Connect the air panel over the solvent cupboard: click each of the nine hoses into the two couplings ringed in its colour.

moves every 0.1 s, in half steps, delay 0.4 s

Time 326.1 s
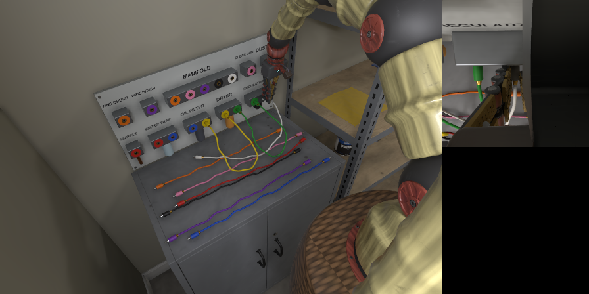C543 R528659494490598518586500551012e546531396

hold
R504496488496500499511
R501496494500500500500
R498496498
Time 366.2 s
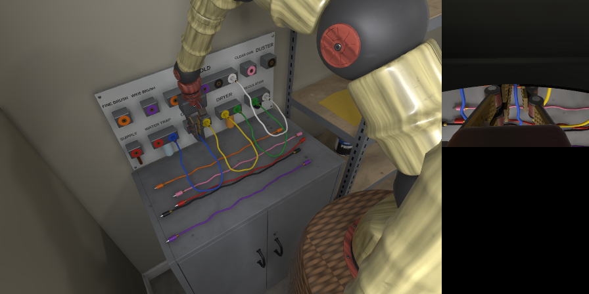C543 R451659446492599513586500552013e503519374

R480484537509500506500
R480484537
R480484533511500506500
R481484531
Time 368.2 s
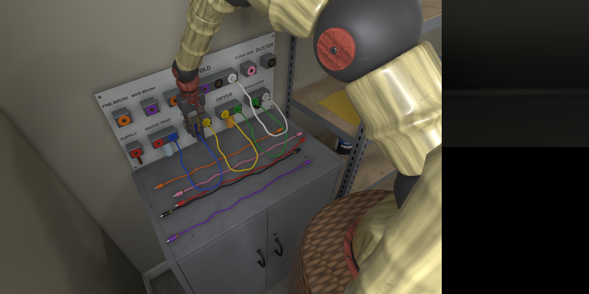C543 R450659449492599514586500551023e502521375

R511460484
R507470481500496500500
R500486476498492500500
R492496462498484500500
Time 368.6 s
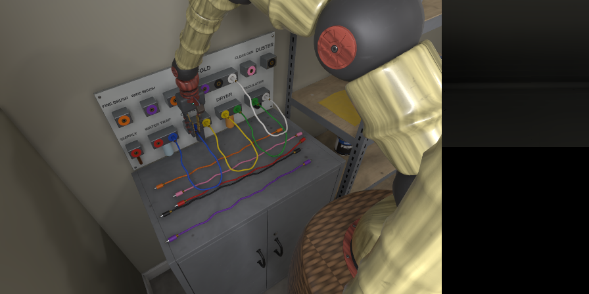C543 R450657448492599514586500551023e503518373

R488496449498476500500
R485498431498468500500
R483498420498464500500
R484502416498462500500
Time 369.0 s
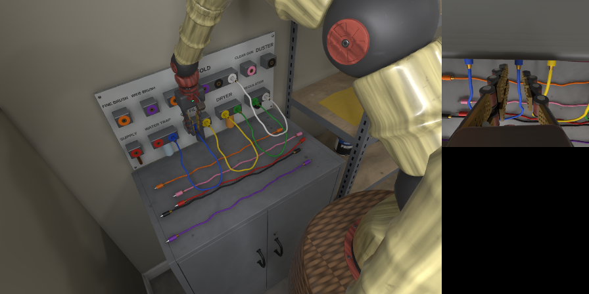C543 R450653443491599513582500557023e504514370

R483506418496462499500
R485512420496462499500
R483514422496464499500
R483516420496464499500
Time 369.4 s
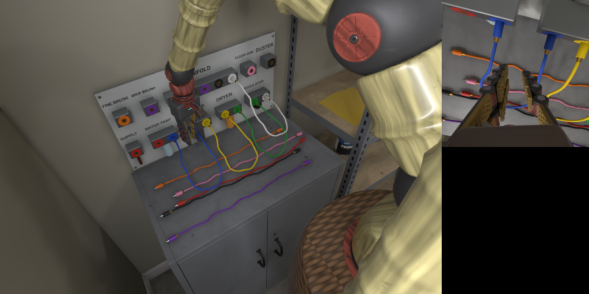C543 R446654427489599509566500575023e502509364

R483516420496462499500
R483518420498462500500
R485518420498462500500
R485518420498462500500
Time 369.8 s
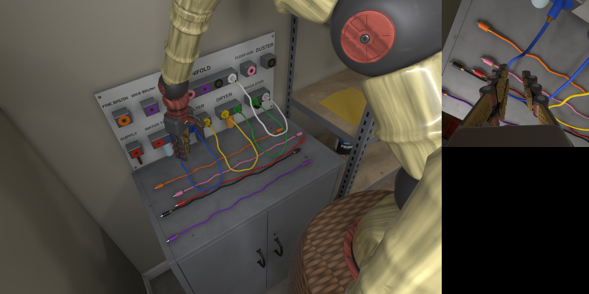C543 R441657411488599504543501590023e498508358

R485518420496464499500
R483518422496464499500
R483518422498462500500
R485520420498462500500
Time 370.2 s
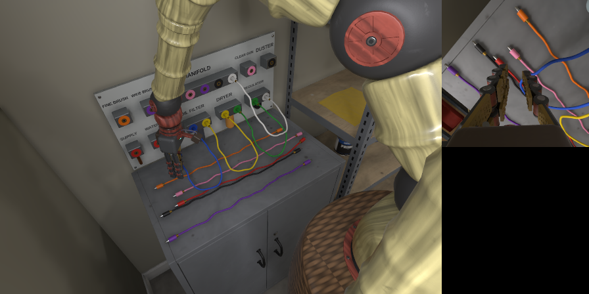C543 R437662394488599500516502599023e494508352

R485518422498464500500
R483518422498464498500
R485518422498464498500
R486522427498464500500
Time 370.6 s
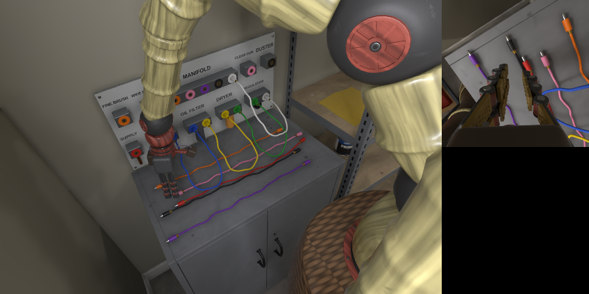C543 R433667377490599496489503599023e488510346

R486526435498468500500
R490530448498476500500
R494530463498484500500
R497524479
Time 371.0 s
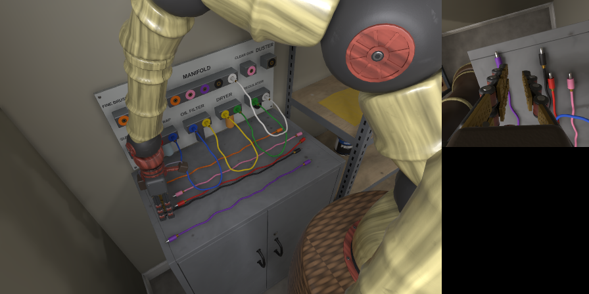C543 R429672361493600493463504593023e482513339

R500518490500496500500
hold
hold
hold
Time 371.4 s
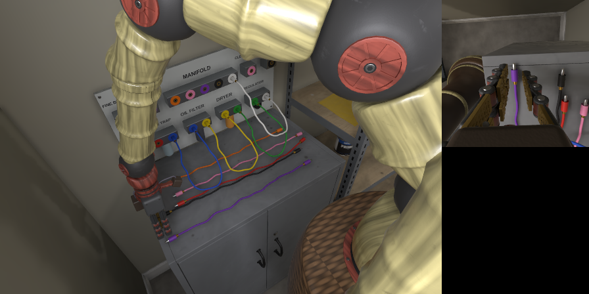C543 R427678353496600491452505587023e478518336

hold
R512506504
R521516510500502502500
R532528513
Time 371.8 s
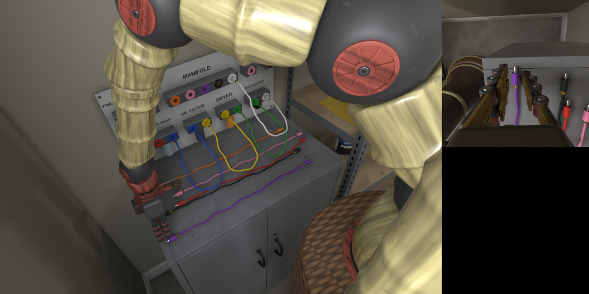C543 R426680353496600491451505587023e477519336

R538534516
R533538511
R519536505
R508526499
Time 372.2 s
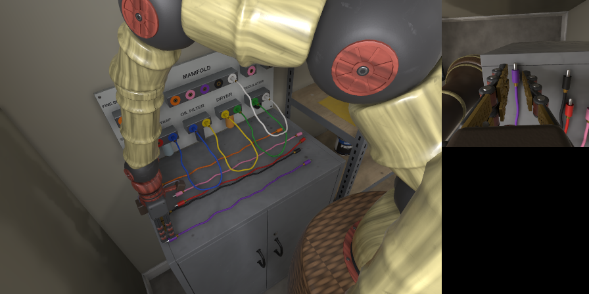C543 R430683354495599491452505587023e477521338

R505516497
Re486512510
R505506497498500500477
hold
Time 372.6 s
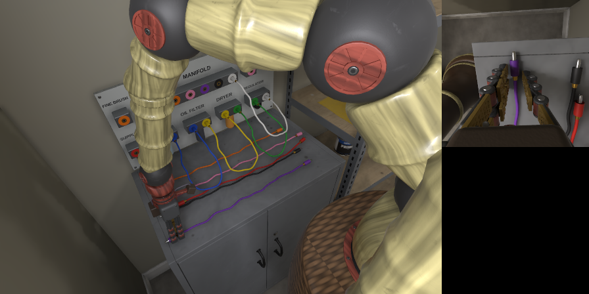C543 R434691356495599491452505587023e477526341

hold
hold
hold
R507504493498500500500
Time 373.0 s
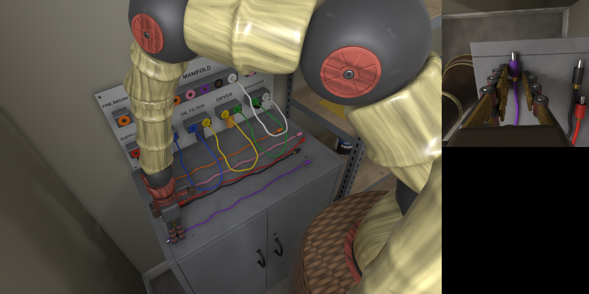C543 R434691357495600492452505588023e476527341

hold
hold
hold
hold
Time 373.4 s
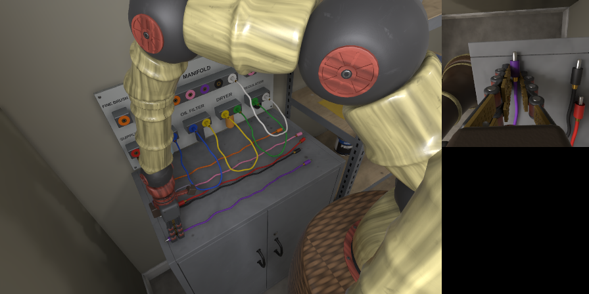C543 R434692357494599492452505588013e476527342

hold
hold
hold
hold
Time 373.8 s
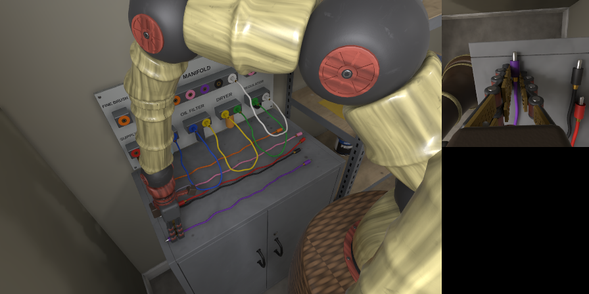C543 R434692357494599492452505588013e476527342

R507500495
R507496495
R504486499500502500500
R503474505500504500500
R502458514500510500500
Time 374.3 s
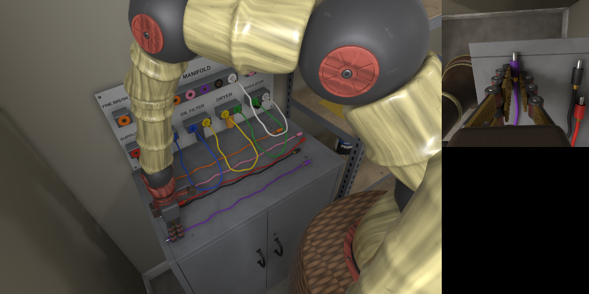C543 R434692357494599492452505588012e476527342

R502450523500516500500
R501444533500524500500
R499442540502530500500
R496440548502534500500
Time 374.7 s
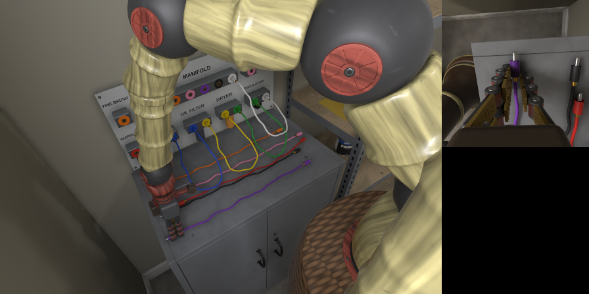C543 R434687358494599492455505589012e478523342

R498440548502538500500
R498442550502538498500
R497440552502538498500
R498442550502538500500
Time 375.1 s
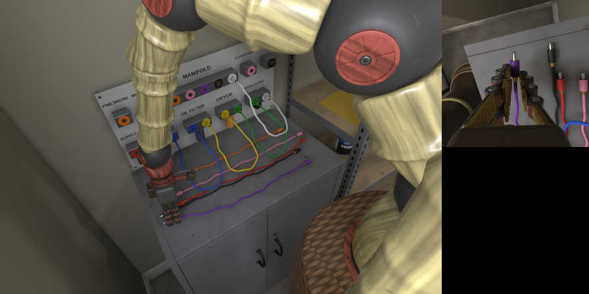C543 R433676366492599493474504597012e483515343

R500440551502538500500
R500440551502538498500
R497440552502538498500
R497442552502538498500
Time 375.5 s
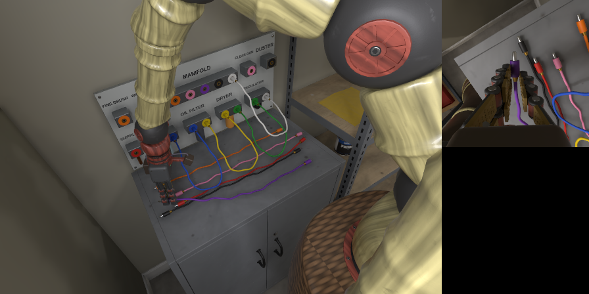C543 R433665376491600496499504600012e487510345

R497440552502538500500
R500440551502538500500
R500440551502538500500
R500442551502538498500
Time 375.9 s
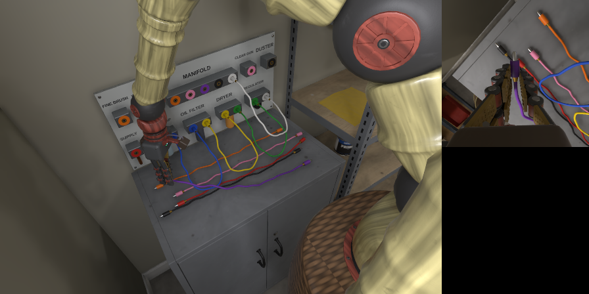C543 R432652389491600500530502595012e493503347

R498442550500538498500
R497440552500536498500
R500442551502536498500
R498442550502536498500
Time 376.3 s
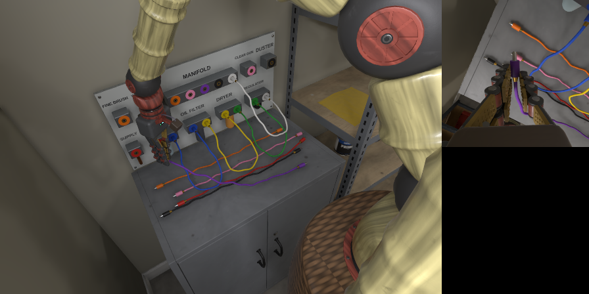C543 R431640400492600504555502583012e497499348

R498446550502536498500
R493456554502530500500
R489468551502522500500
R487480544500516500500
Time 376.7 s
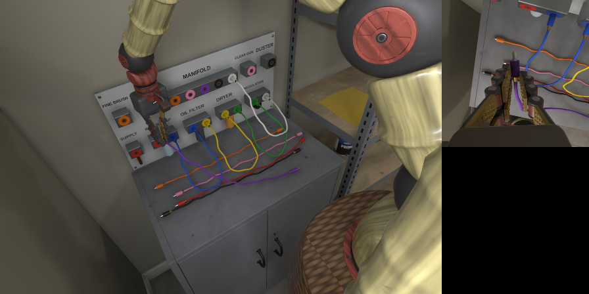C543 R430630410494600506573501568012e499498349

R488488537500510500500
R489494527
R493496515
R499496506
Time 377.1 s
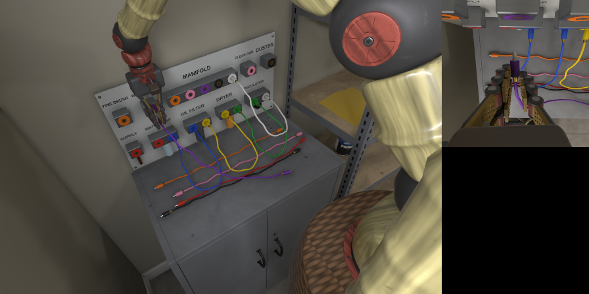C543 R428622422496600507586500551012e498500354

hold
hold
hold
hold
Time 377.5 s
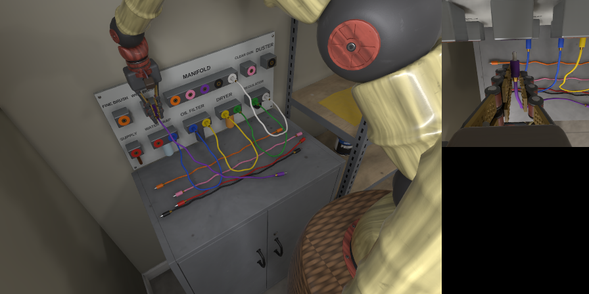C543 R425622426496600507587500550012e497503356

hold
hold
R500496502
R497496508
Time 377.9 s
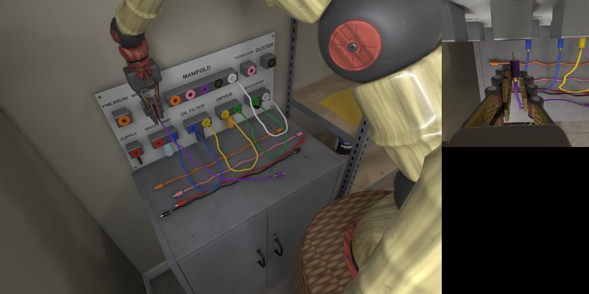C543 R425622426496600507587500550012e497503356

R491498515
R491496519
R491496519502502500500
R491494517
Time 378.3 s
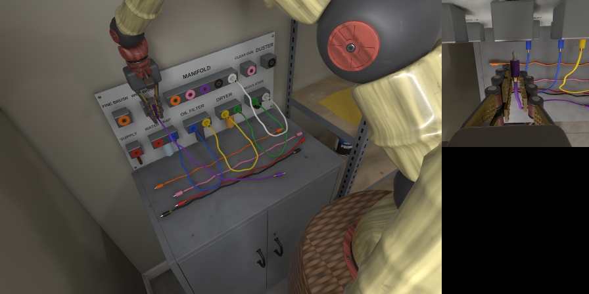C543 R425622427496600507587500550012e497503356

R491492517504500503500
R488490522505498505500
R486488526507500505500
R481486531509500506500
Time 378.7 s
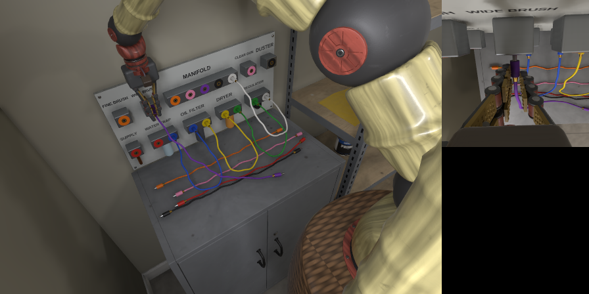C543 R422622431496600507587500549012e494507359

R481486531
R481484531
hold
R481486529
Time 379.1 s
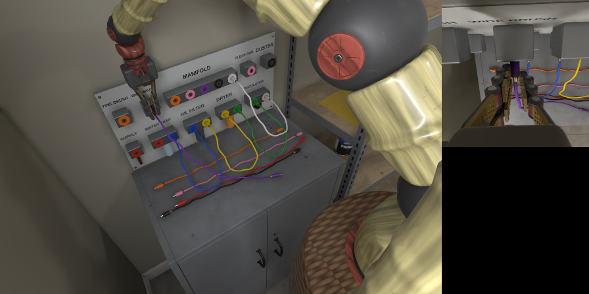C543 R421622433496600508587499549012e493510361

R489490518507500507500
R497492506503500505500
R502494498
R507496493502500502500
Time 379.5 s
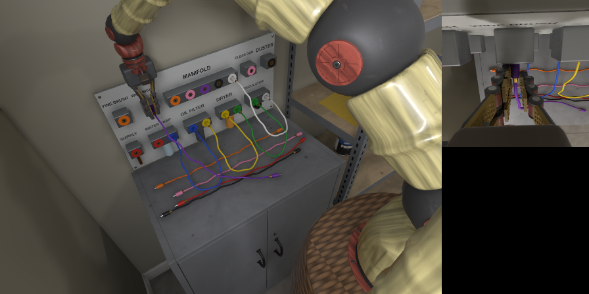C543 R421622433497600508587499549012e492512362

R507496493
R507496493
hold
hold
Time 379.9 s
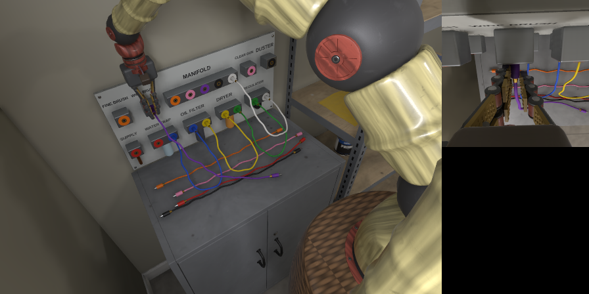C543 R421622433496600508587500549012e493510360

R505498497500500500511
R504498499
hold
hold
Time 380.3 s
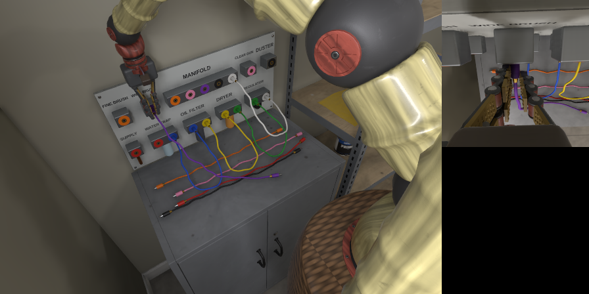C543 R421622433496600508587500549012e494508360

hold
R502496498
R502490498
R505482495
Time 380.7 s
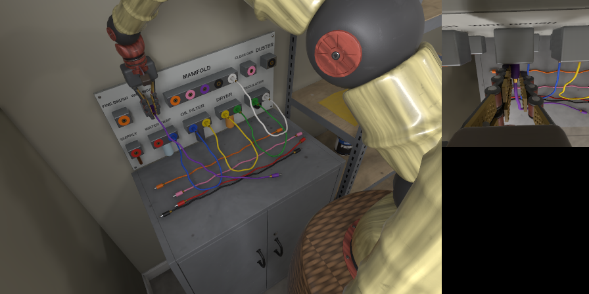C543 R421622433496600508587500550014e494508360

R510468489
R513460484
R519468485500504500500
R526484490500510500500
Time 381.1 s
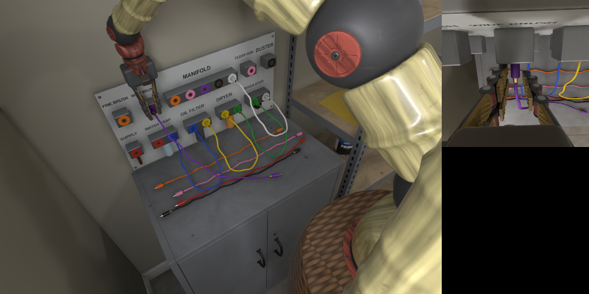C543 R421621433496600508587500549023e494508359

R538494492500518500500
R552498490500526500500
R567504487500532500500
R578510483500536500500
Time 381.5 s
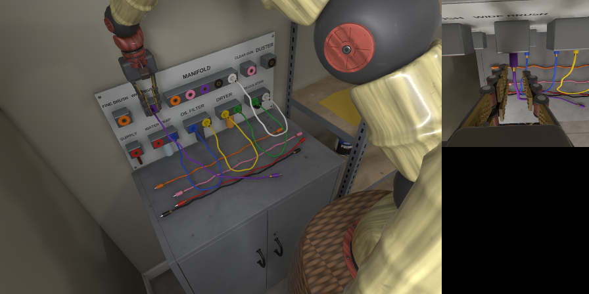C543 R424616430496600509588500547023e497503357

R578522481498538500500
R574530484500538502500
R571540486500538502500
R571540486500538500500
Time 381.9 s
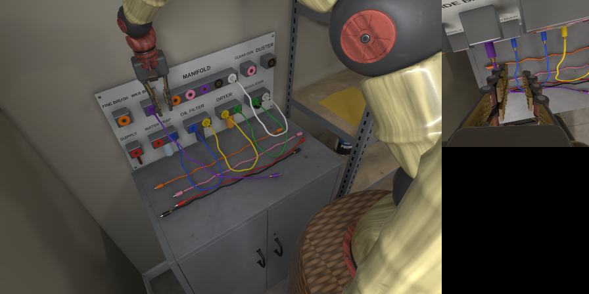C543 R437618428498600509597500526023e504497354

R572540484500538500500
R572538484500538500500
R572538484500538500500
R574538484500538500500
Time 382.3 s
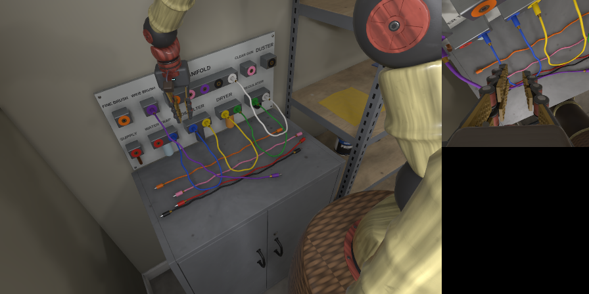C543 R452626425499600509600501498023e509494354

R572540484500538500500
R572540484500538500500
R571540486502538500500
R572540484502538500500
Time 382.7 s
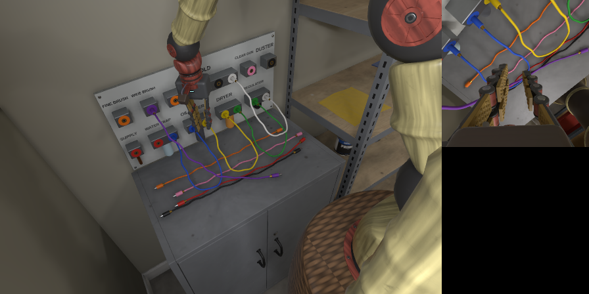C543 R467635422501600509595502470024e514493354

R572540484500538500500
R572538484500538500500
R572538484502538500500
R572538484502538500500
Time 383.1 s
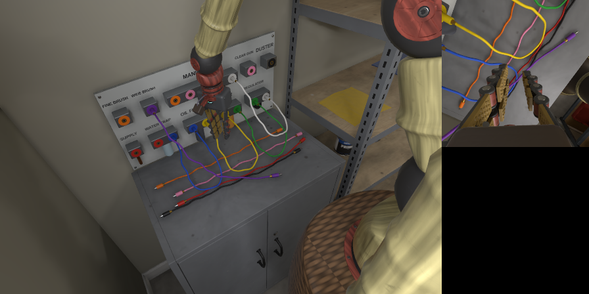C543 R479643419503600509585502448023e517494356

R570540483502538500500
R572540484500538500500
R571540486502538500500
R571540486502538500500
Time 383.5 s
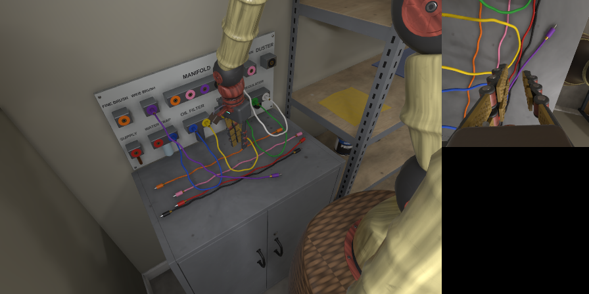C543 R496653415505600508565503424023e522496359

R572540484502538500500
R570540483502538500500
R565542485502536500500
R561542488500532498500
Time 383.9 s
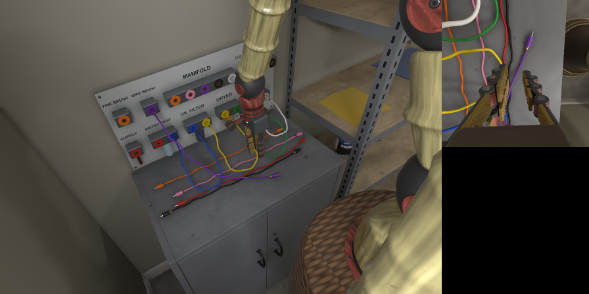C543 R509661413506600507544504410023e526499362

R548542492500524498500
R534540493502518500500
R519530495
R511520498
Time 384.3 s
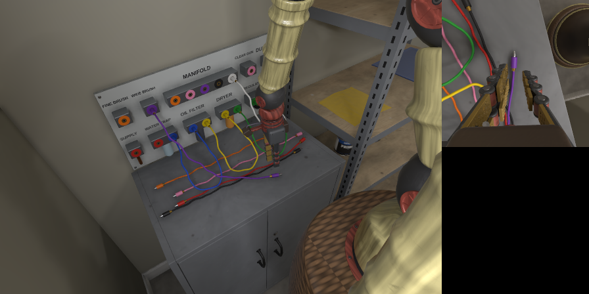C543 R524672409508600506516504401024e533506368

hold
hold
R502496498
hold
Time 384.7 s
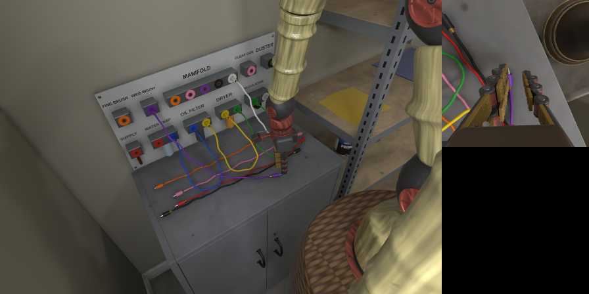C543 R529679409508600505507505400023e534511371

R500500498
R489506502
R479514505500498498500
R464526508500496498500
R456536509500494500500
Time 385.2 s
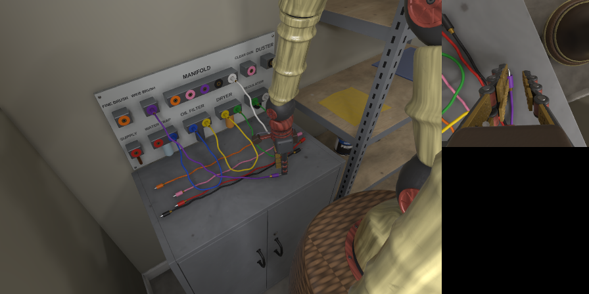C543 R529680409508600506508505400023e535512371

R464540508
R481536507
R494526501502498500500
R500516498
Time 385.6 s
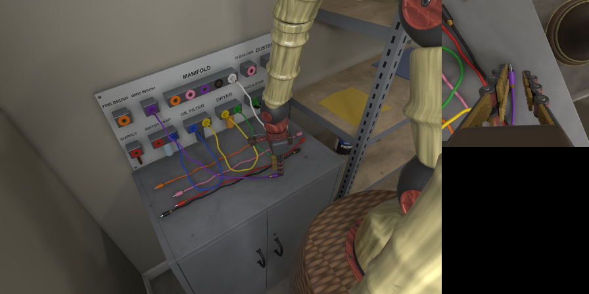C543 R523684410509599506510505401023e529518374

R502506498
R502506498500500502477
hold
hold
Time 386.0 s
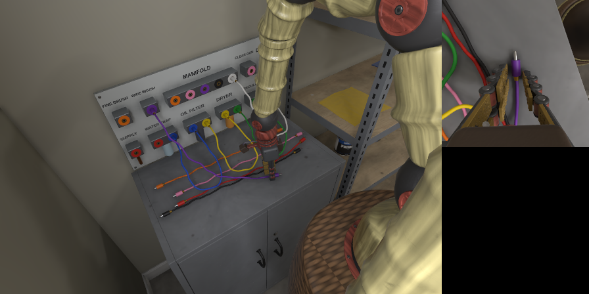C543 R519691412509599506512505401023e526523375

hold
hold
hold
hold
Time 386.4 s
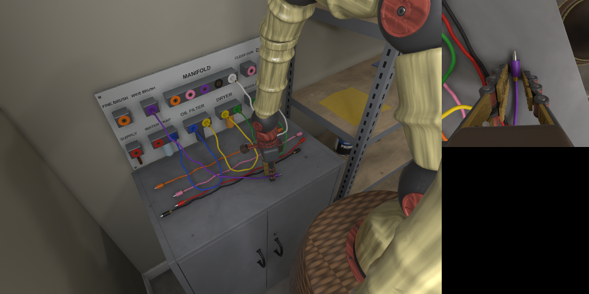C543 R519691412508600506512505401023e526524376

hold
hold
hold
hold
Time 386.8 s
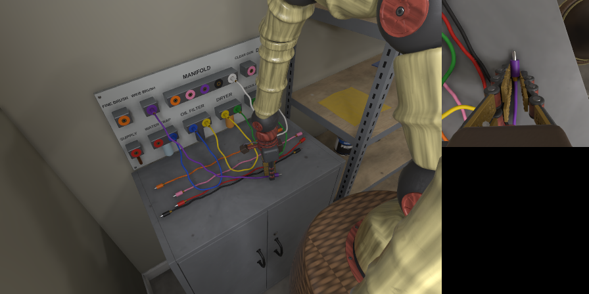C543 R519692412508599506511505401014e526524376

hold
hold
hold
R503502496
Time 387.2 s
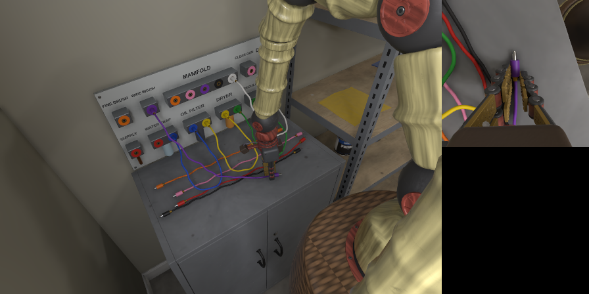C543 R519692412508599506511505401013e526524376

R503496496
R502488498500498500500
R500476500500494500500
R495462503500490500500
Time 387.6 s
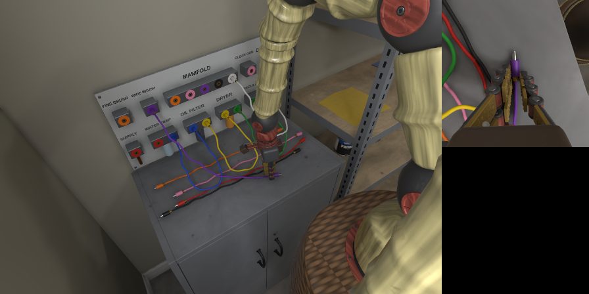C543 R519692412508599506511505401012e526524376

R491456507500484500500
R484452512498476500500
R479452517498470500500
R477452518498466500500
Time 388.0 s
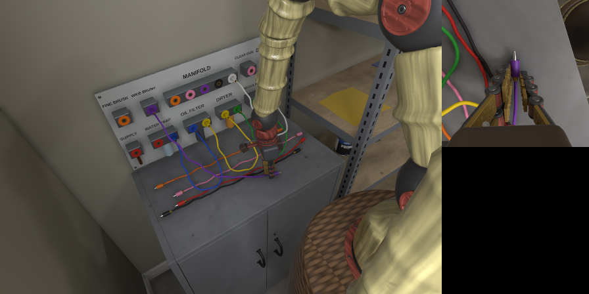C543 R518688412508599507515505401012e526520374

R474454520498464500500
R474454520498462500500
R474454520500462500500
R474452520500462500500
